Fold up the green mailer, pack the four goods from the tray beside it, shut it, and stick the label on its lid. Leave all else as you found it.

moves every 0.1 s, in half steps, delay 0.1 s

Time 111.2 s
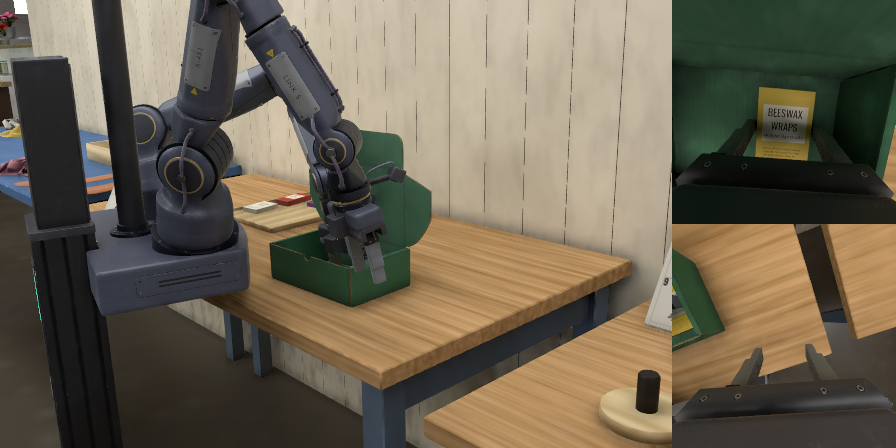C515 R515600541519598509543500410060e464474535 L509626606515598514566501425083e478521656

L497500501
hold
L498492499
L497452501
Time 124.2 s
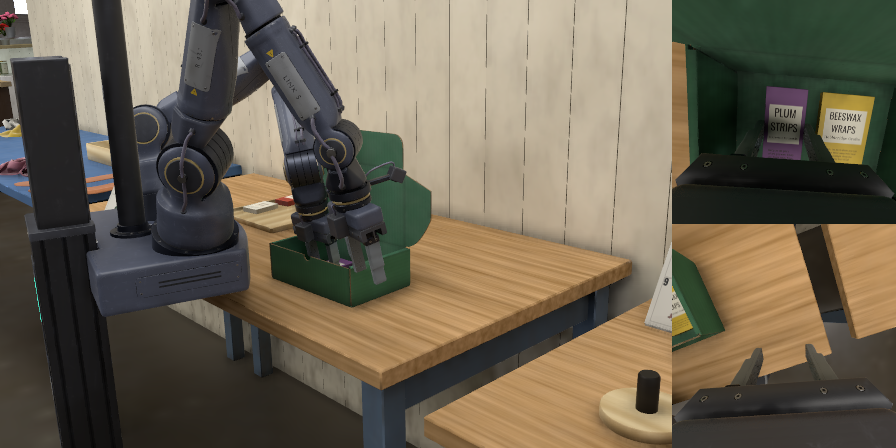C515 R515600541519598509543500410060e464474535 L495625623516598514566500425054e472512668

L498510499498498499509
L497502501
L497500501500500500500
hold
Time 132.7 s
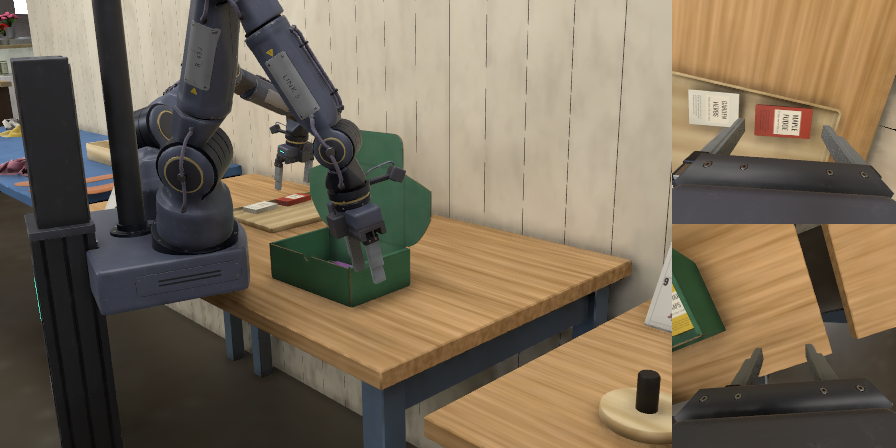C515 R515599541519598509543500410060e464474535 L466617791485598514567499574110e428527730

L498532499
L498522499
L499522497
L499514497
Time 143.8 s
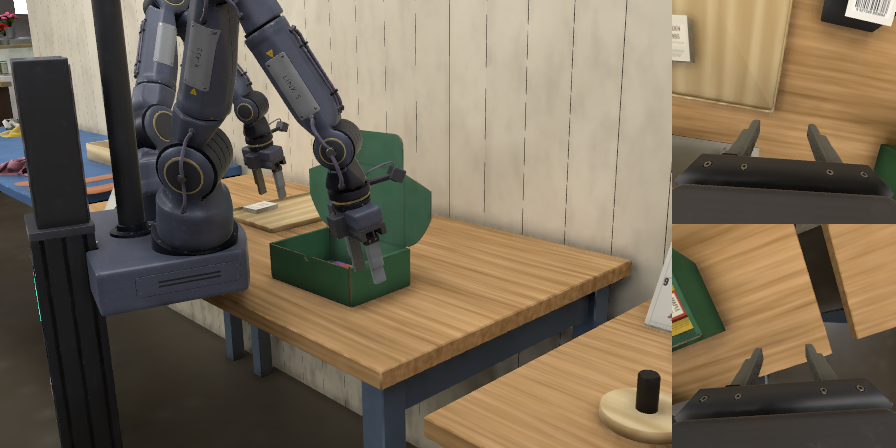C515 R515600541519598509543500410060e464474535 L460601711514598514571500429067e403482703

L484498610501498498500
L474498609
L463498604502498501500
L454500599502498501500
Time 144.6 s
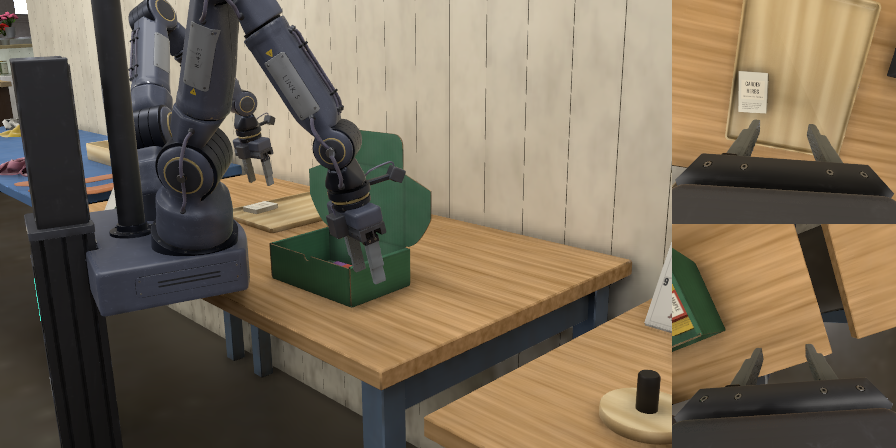C515 R515599541519598509543500410060e464474535 L447604757514598515573500431067e392493715

L488520599500498500500
L490514564
L497504522
hold
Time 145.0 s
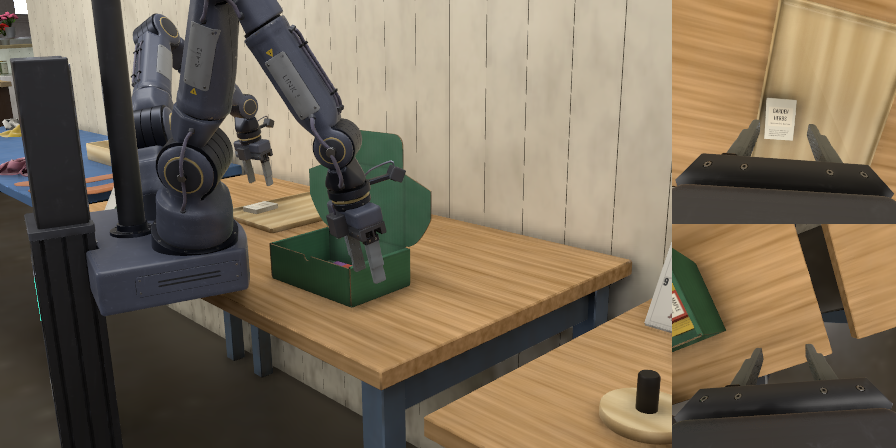C515 R515599541519598509543500410060e464474535 L445607771514598514573499432067e391500722

hold
hold
hold
hold
L499496496
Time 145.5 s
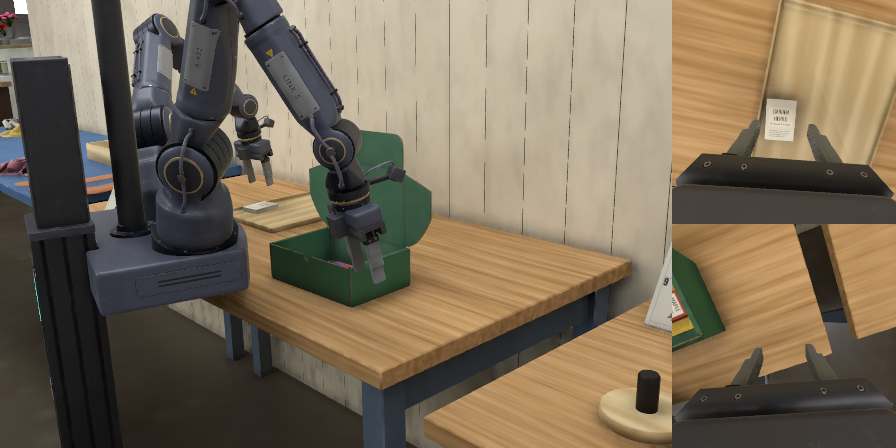C515 R515599541519598509543500410060e464474535 L445607771514598515573500432067e392500721

hold
hold
hold
L485522489
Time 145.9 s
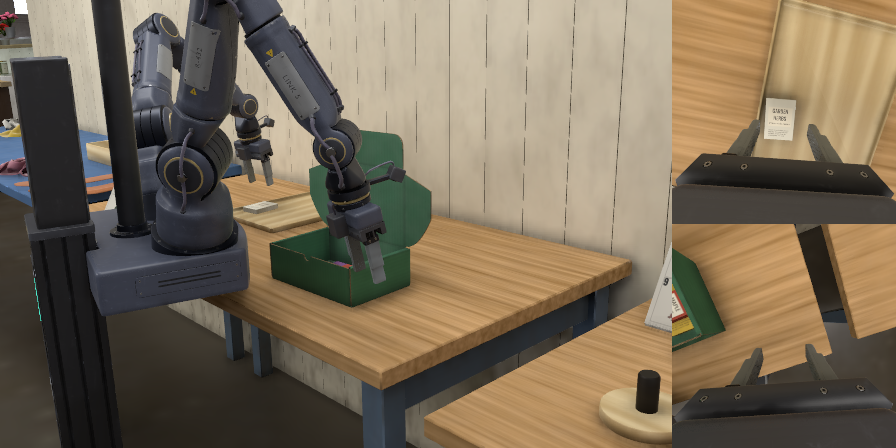C515 R515599541519598509543500410060e464474535 L446607770514598515573500432067e392500721

L471546480
L471562480
L483562488
L494550494
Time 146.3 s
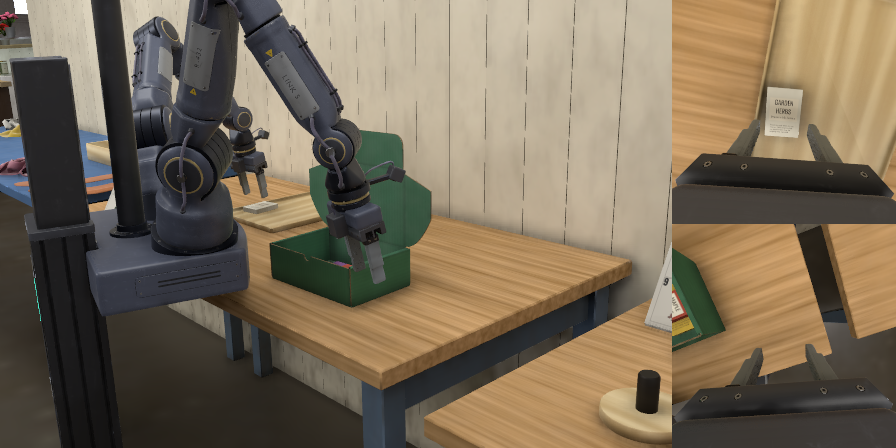C515 R515599541519598509543500410060e464474535 L441619767514598515573500432067e392504724

L499532497
L498524499
L496522499
L498512499
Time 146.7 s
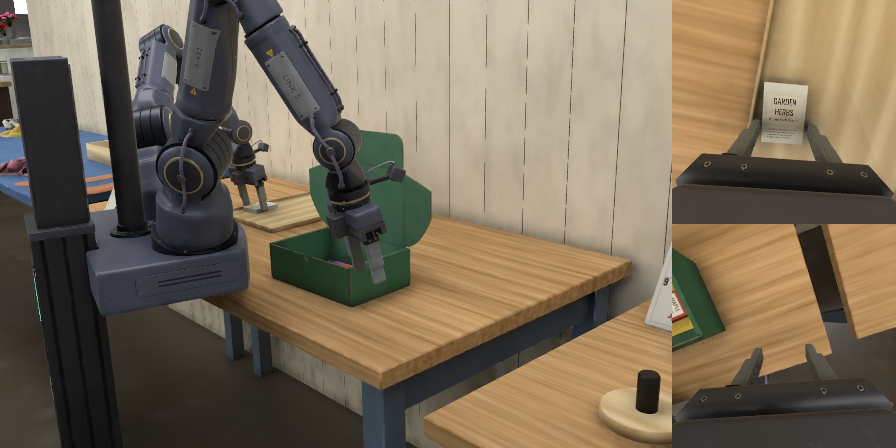C515 R515599541519598509543500410060e464474535 L440625767514598515573500432067e394507726

hold
hold
L499498497502500501494
hold
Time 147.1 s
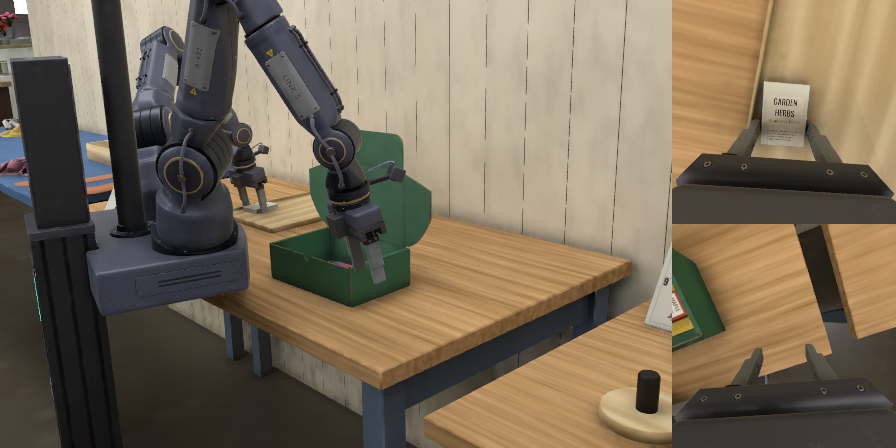C515 R515599541519598509543500410060e464474535 L441626767514598515573500432067e394508727

hold
hold
hold
L499498497500500500494
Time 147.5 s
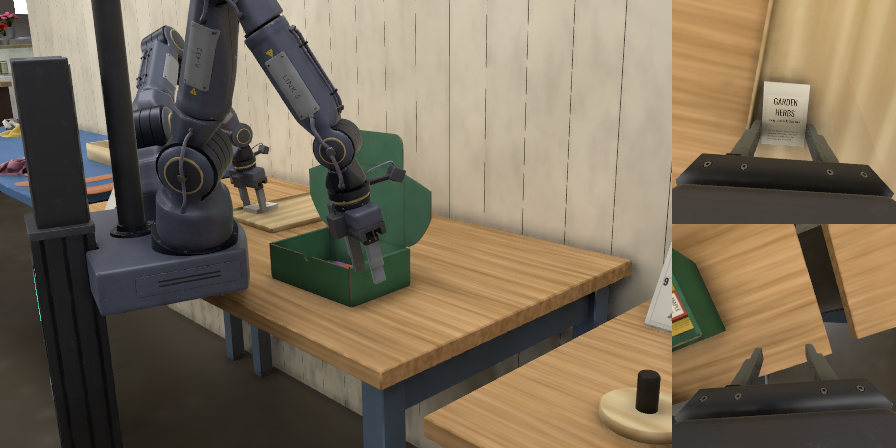C515 R515599541519598509543500410060e464474535 L441626767514598516573501432061e394507727

hold
L498498499500500500494
hold
L498498499501500498494
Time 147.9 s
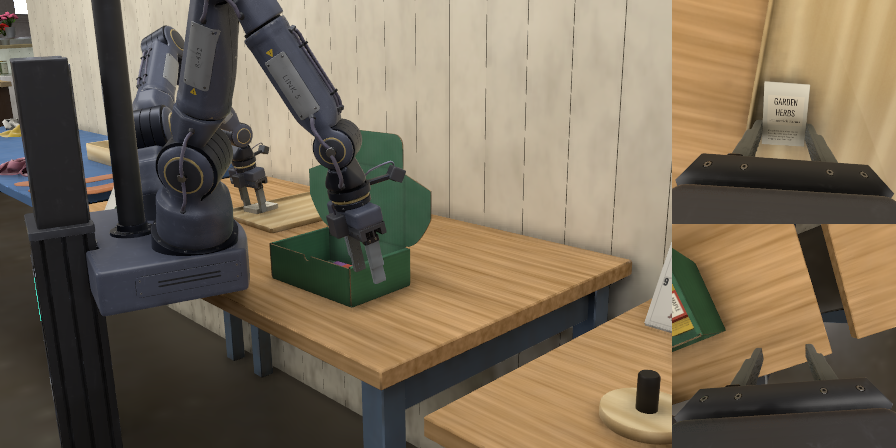C515 R515599541519598509543500410060e464474535 L441626767514598516573501432058e394507727

hold
L499498497
hold
L499492497
L498454499
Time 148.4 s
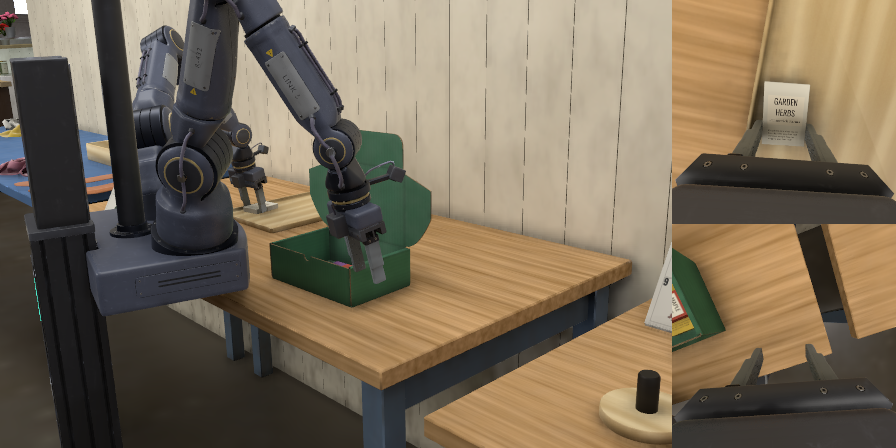C515 R515599541519598509543500410060e464474535 L441626767514598516573500432058e394507726

L499412497e473452466
L503394482e475440454
L507402464
L519416445
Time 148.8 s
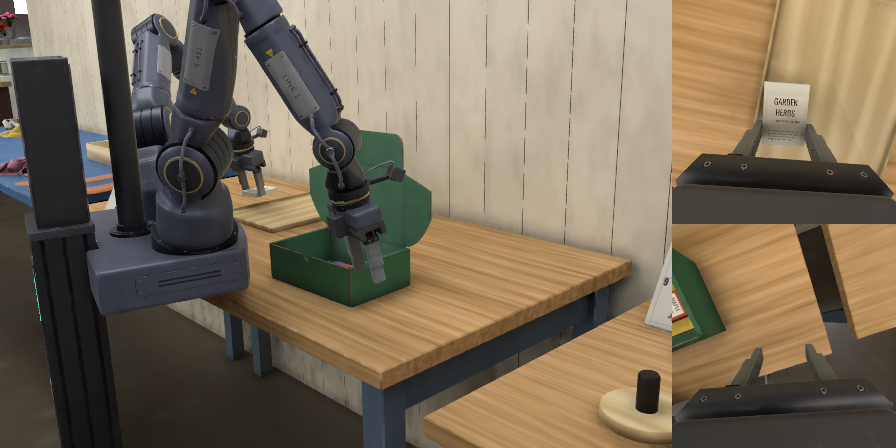C515 R515599541519598509543500410060e464474535 L441608765514598516573500432058e390495717

L529428427498502499500
L537438422
L538442418499502502500
L538452413
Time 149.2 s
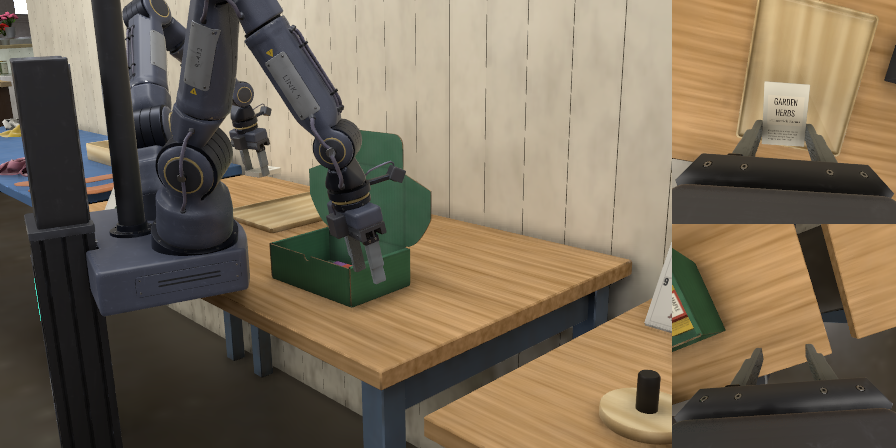C515 R515599541519598509543500410060e464474535 L448593750515598516573500431058e391484705

L533462408500502500500
L525478401
L520492395498502499500
L516498394498502499500
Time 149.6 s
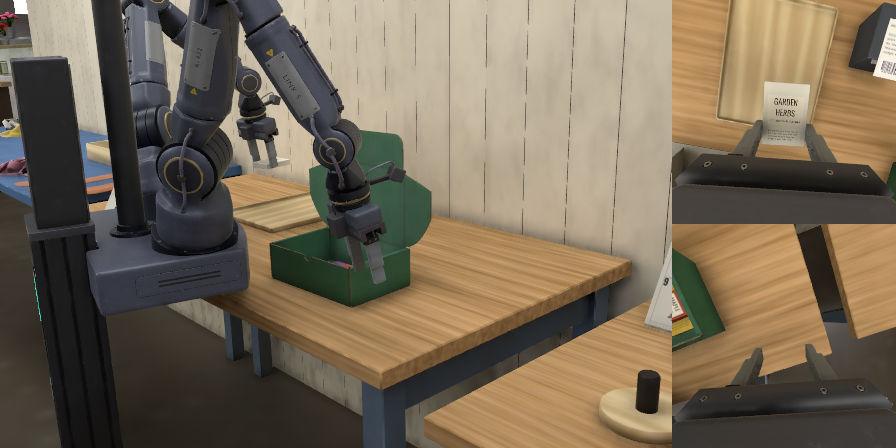C515 R515599541519598509543500410060e464474535 L455587729514598516572501431058e392477696

L516500394498502499500
L516500394500502500500e504494489
L515500393500502500500e508498496
L511506392498502499500
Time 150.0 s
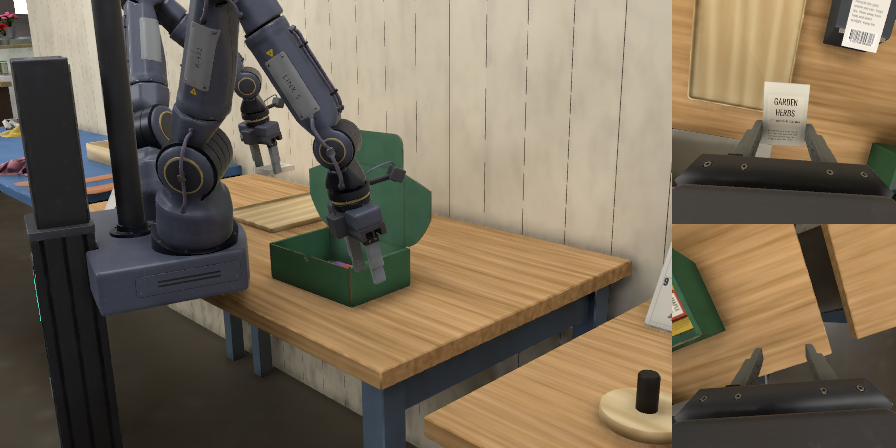C515 R515600541519598509543500410060e464474535 L459587707514598516571501430058e393476693

L508514394498502499500
L503528398
L498538401498502499500
L496544398
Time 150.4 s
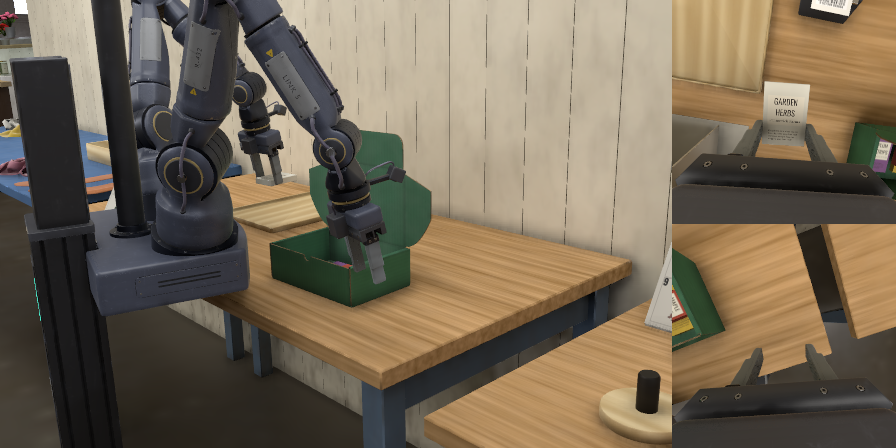C515 R515599541519598509543500410060e464474535 L460591685515598515570501429058e403478697

L498544401500502500500e610532524
L509540404
L522534402498500499500
L539522403498500499500
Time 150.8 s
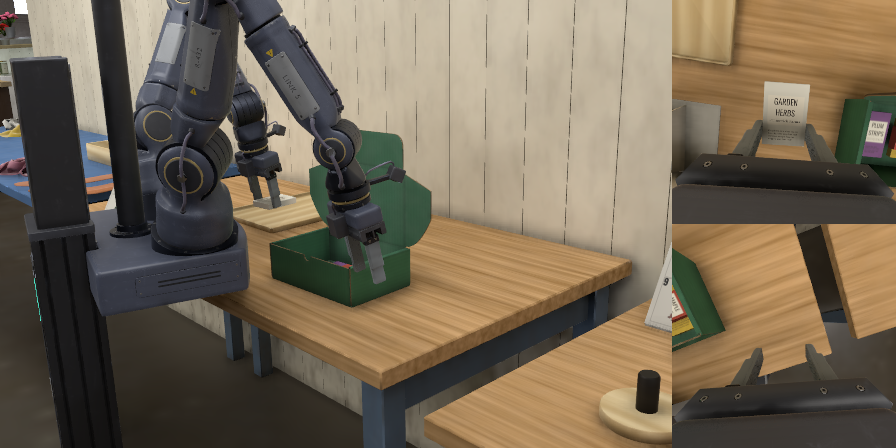C515 R515599541519598509543500410060e464474535 L462600664515598515569501427058e429485698

L550510409
L557504411500502500500e590534455
L559504414e580536452
L560504414499502497500e571534447
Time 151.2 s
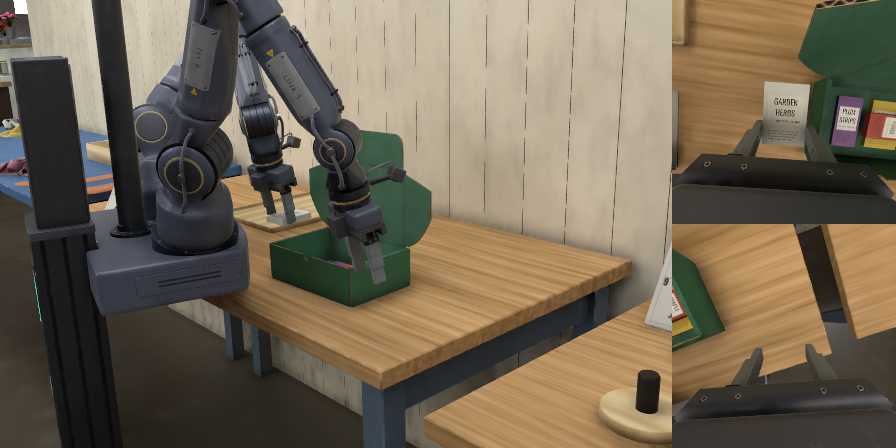C515 R515600541519598509543500410060e464474535 L473603644514598515568501427058e450493688

L559502412499502497500e565532441
L560502410e560532437
L554502421500502500500e550532442
L535502450
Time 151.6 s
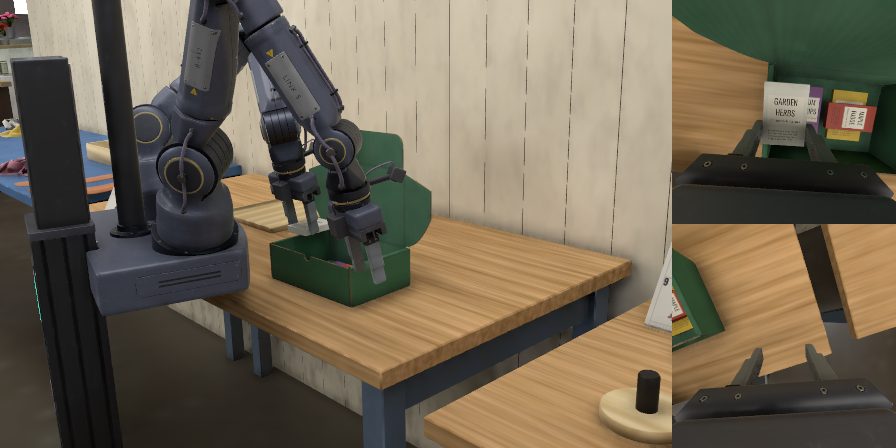C515 R515600541519598509543500410060e464474535 L487604625515598515568501426058e463500675

L512500483
hold
hold
hold
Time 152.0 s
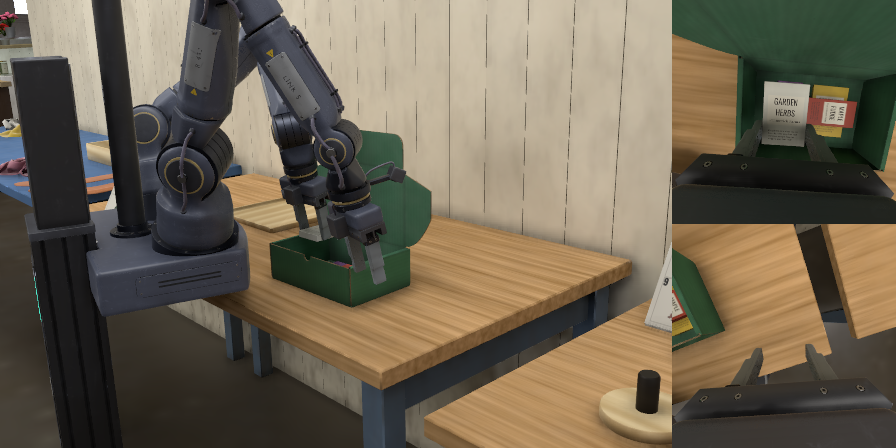C515 R515600541519598509543500410060e464474535 L490604621515598515567501426058e464501674

hold
L497498503
hold
hold
hold
